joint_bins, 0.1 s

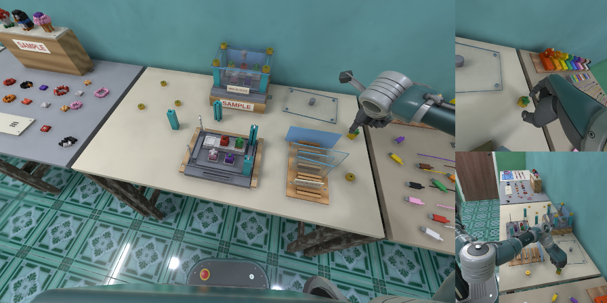R joints 91 70 -104 102 49 -78 95, 546 -408 64, 1 0 -100, 58 -81 0, 22, tips 15 21 124, 15 73 126, 6 44 74, -10 40 66, -22 39 60. Torso joints 613. Base. Head 2 57. Camera 123 -2 542, 55 2 -84, 4 -100 0

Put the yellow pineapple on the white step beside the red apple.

126 128 128 124 127 132 126 58 128 128 128 128 128 128 128 128 128 128 128 128 128 128 128 128 128 128 128 128 128
